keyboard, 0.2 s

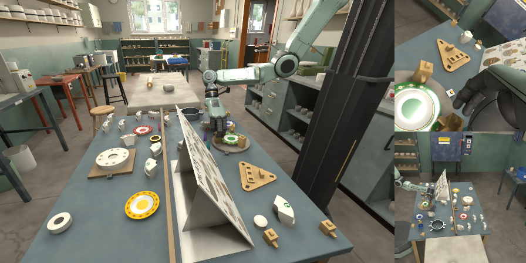R 100 423 769, 0 100 0, 18 0 -98, 44, tips 20 24 149, 31 87 150, 8 87 150, -13 49 74. Base. Camera 501, 0 48 88, 100 1 0

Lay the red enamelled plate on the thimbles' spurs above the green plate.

> r25 e3 z18 thumb 0 -7 0 index 0 7 -1 middle 0 7 -1 ring 0 0 3
